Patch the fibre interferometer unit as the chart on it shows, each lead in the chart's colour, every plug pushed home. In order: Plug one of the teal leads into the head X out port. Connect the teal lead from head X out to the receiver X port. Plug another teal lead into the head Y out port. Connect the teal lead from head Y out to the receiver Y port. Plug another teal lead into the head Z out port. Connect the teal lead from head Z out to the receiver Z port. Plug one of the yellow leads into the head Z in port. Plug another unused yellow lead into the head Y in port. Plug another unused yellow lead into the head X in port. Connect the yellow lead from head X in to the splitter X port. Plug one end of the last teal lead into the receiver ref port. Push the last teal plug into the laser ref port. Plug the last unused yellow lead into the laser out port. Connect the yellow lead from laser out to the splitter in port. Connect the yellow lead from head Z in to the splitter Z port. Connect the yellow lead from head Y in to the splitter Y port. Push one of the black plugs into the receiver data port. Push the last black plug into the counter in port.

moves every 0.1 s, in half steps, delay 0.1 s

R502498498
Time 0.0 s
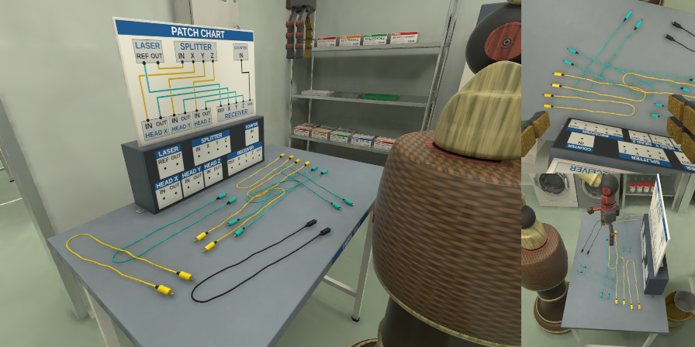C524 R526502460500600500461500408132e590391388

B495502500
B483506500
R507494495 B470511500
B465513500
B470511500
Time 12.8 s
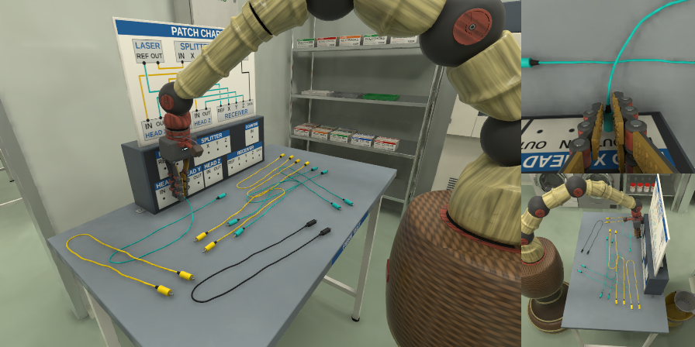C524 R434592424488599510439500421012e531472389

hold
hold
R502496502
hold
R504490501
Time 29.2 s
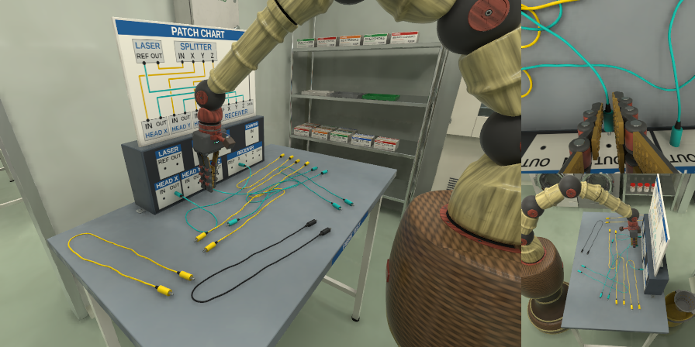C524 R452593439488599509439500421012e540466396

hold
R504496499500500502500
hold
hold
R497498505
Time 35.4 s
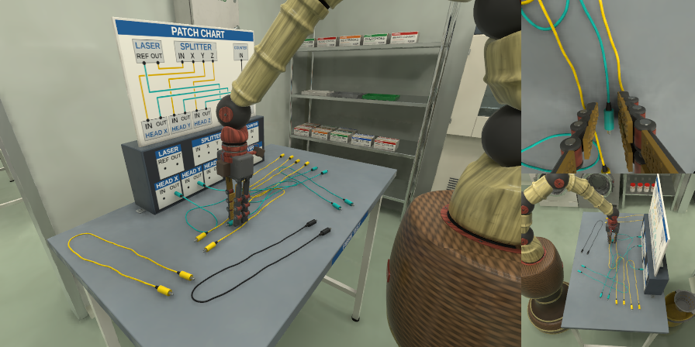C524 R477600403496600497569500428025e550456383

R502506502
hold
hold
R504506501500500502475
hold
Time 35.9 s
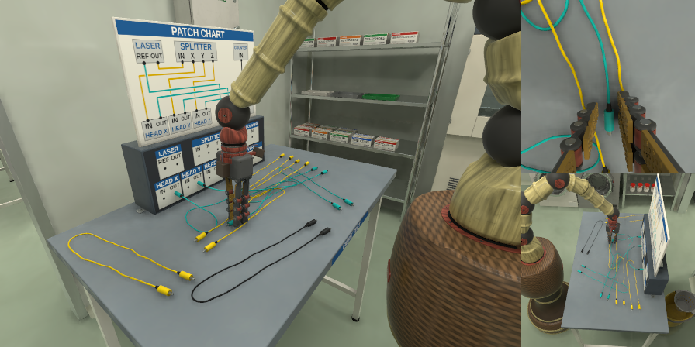C524 R476600403497600496569499427025e549456383

hold
hold
hold
hold
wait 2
R500504502500498502500
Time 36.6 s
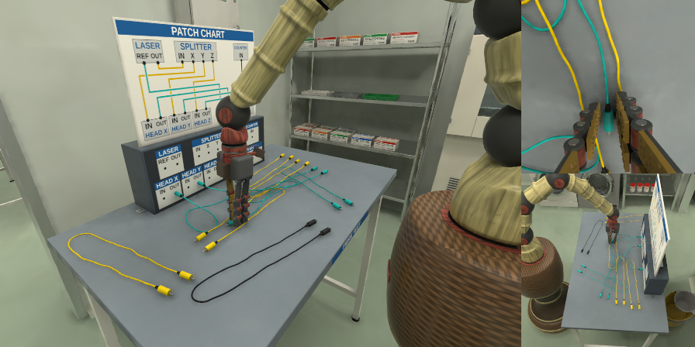C524 R477600402497600496568499427013e549456383

hold
hold
hold
R502492502
R507468505
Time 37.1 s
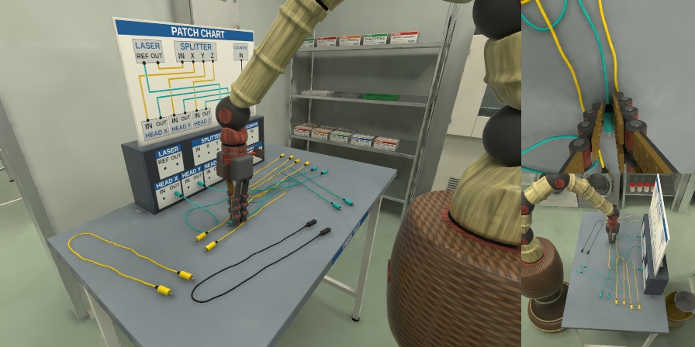C524 R477600403497600496569499427012e549456383

R516438511500504502500
R531410520498518502500
R548404537498532502500
R563412561496546501500
R567428580496556501500
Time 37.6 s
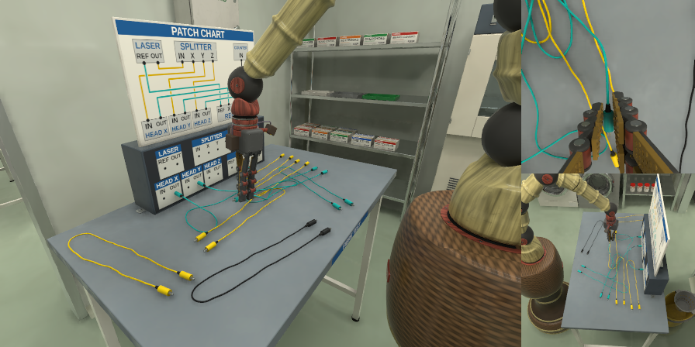C524 R484582408494600497556501417012e561447382

R567448599496564503500
R561468610498568502500
R552488618500568502500
R539506625500566502500
R525522628503562504500
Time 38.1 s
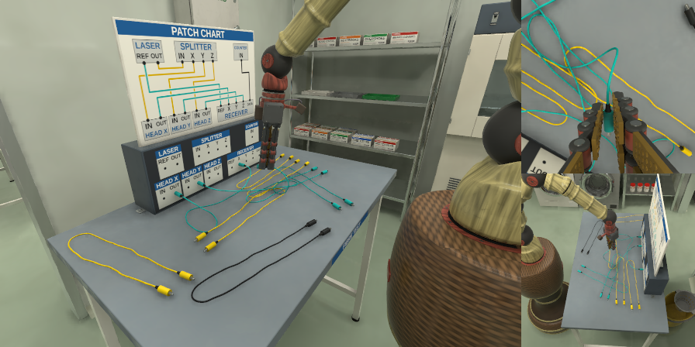C524 R500573436489599499501499400012e576440388

R513534626503558504500
R502542622503554504500
R489546620505550503500
R474550615505544503500
R464550605505536503500
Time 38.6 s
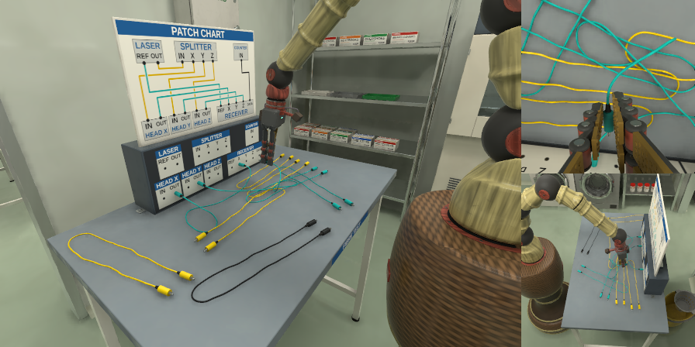C524 R500583468487599505453499412012e570449405

R456544588505526503500
R456534568504516501500
R462522546
R473512528502502502500
R486504511
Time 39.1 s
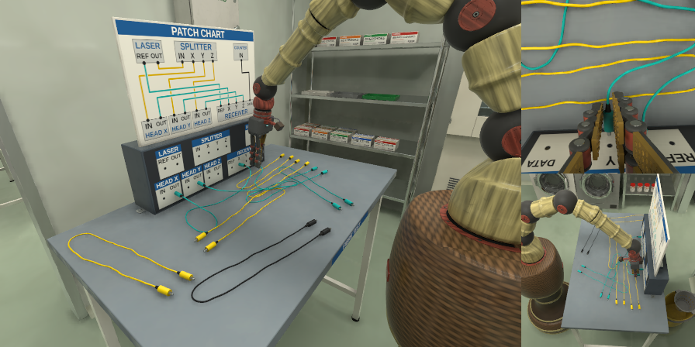C524 R490593488488599509439499421012e560464419

hold
hold
hold
hold
hold
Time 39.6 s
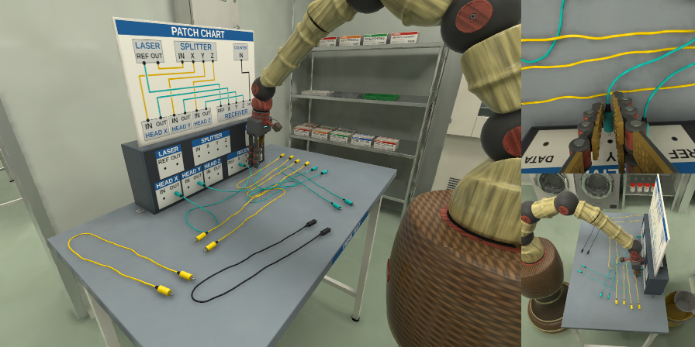C524 R489594489487599509439499421012e559465420

hold
R501496496
hold
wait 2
R496494501502500500500
R493492504504500501500
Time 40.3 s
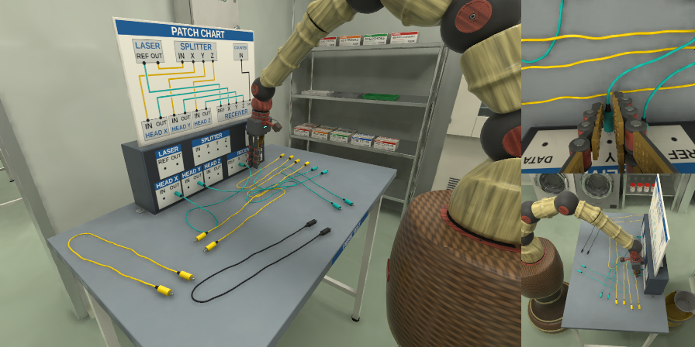C524 R489594488487599509439500421012e559465420

R489490504
R489490504
R491488506
R491486506
R489484506503500504500
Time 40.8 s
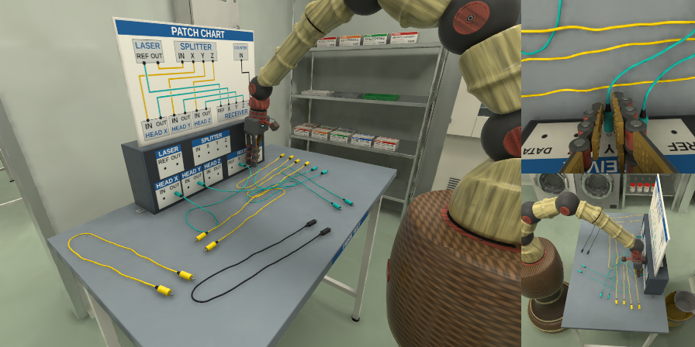C524 R487593490488599510439501421012e557466420

R487484509
R484484511
R482484512
R482486512
R484488511
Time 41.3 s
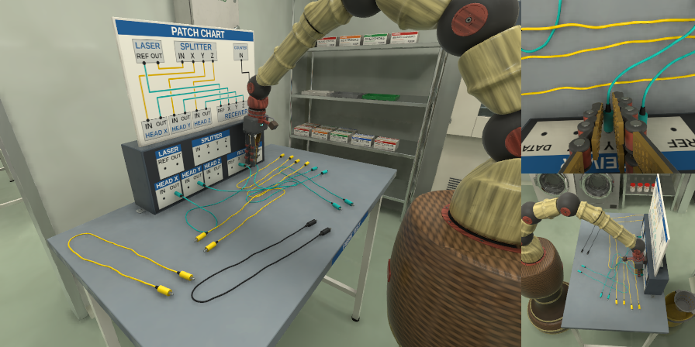C524 R486592490488599510439500421012e556467421

R495494503
R498496500
R498496500
R498496500
R498496500
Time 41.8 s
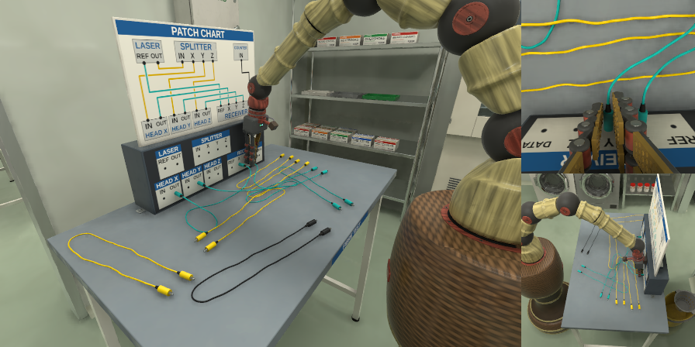C524 R485592491487599511439501421012e557467421

hold
R502496498500500500500
hold
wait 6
R502496498500500500513
hold
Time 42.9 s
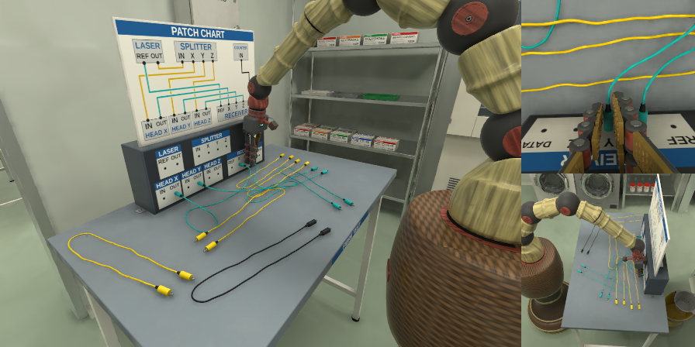C524 R485592491487599511439500421012e557466421

hold
hold
hold
hold
hold
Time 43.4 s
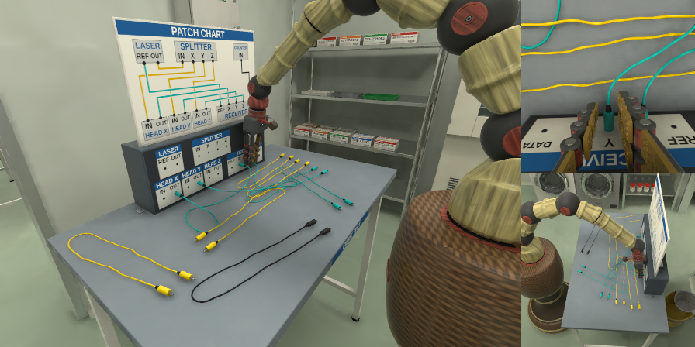C524 R486592491487599511439500421025e557466421

R505484495
R508464490
R524454487500510502500
R546460485500524500500
R569472490498546498500
R585480497498568498500
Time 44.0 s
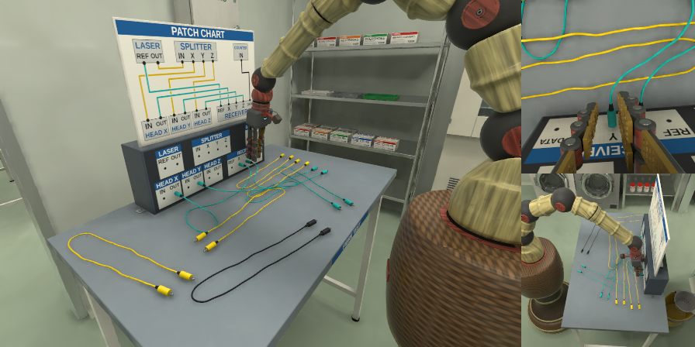C524 R491585489487598512433500426025e562460417

R595488504498584498500
R597492505497590496500
R598496509495592497500
R598500511496592499500
R602502512498590498500
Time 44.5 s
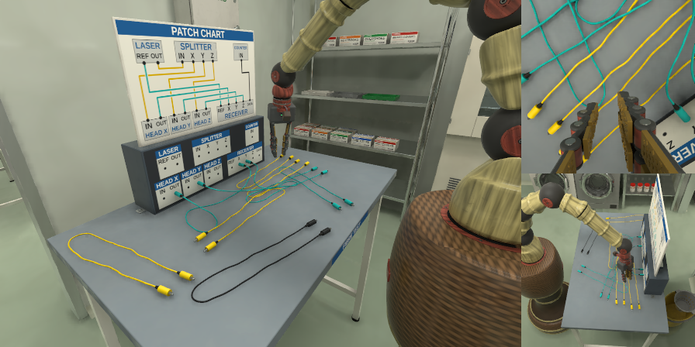C524 R517583490499599514400499499025e573453414

R604502512498590498500
R602504510498588498500
R598510511498582498500
R584512510498562500500
R568512505498538500500
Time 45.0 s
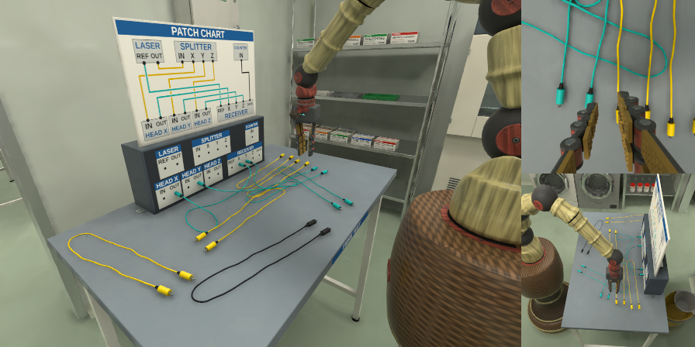C524 R541585493507599509424500565025e581452417

R545508501500518498500
hold
hold
hold
hold
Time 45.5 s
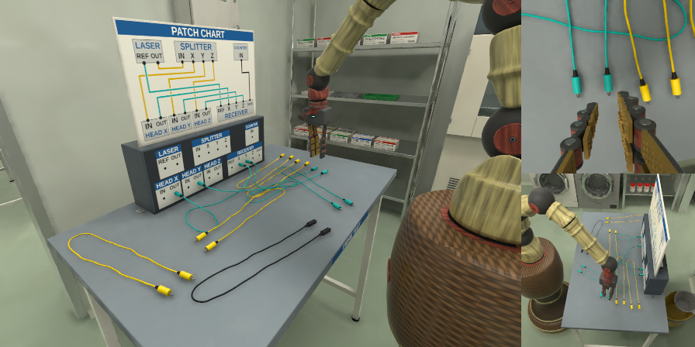C524 R551587494509599507437500578025e584452418

hold
R504494497
hold
R502496498
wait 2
R482520483502494500500
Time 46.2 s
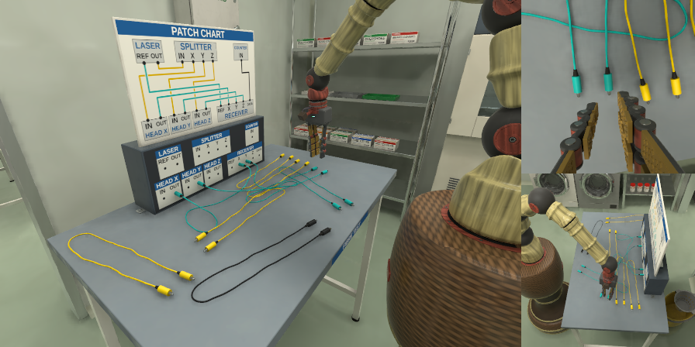C524 R551587494509599507437500577025e584452418

R467542468504490499500
R467552466502490500500
R477544478502494500500
R492532489
R501522494500498500500
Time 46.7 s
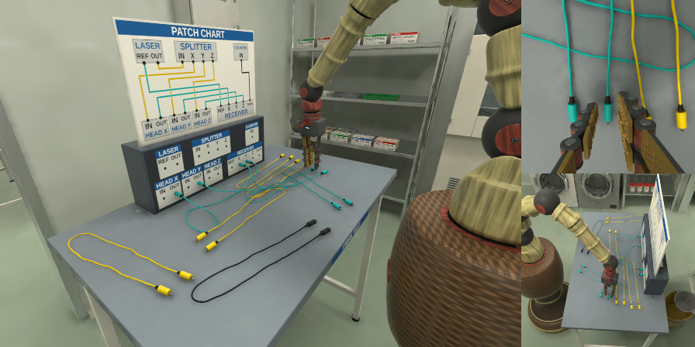C524 R545597489509599509432500573025e579456419

R502510498
hold
hold
R501500496500500500475
hold
hold
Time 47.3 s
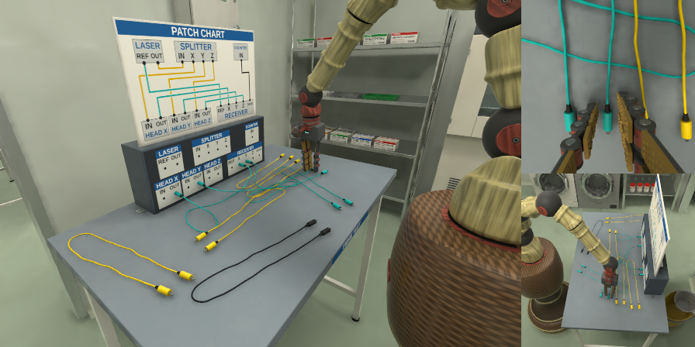C524 R544600489509599509432499573025e578457420

hold
hold
hold
hold
hold
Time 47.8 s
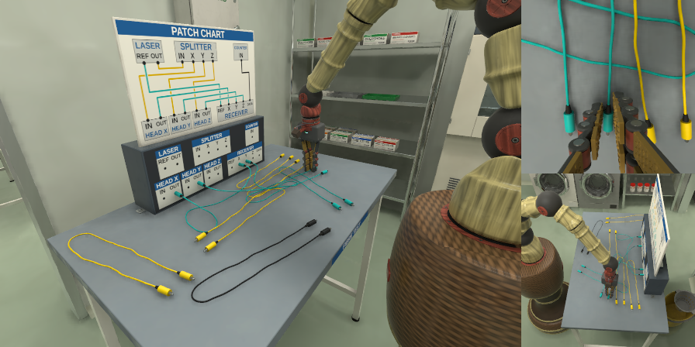C524 R544600489509599509432499573012e578457420

R501486496
R495462495
R477438488500488500500
R456428472500468500500
R432438456500448500500
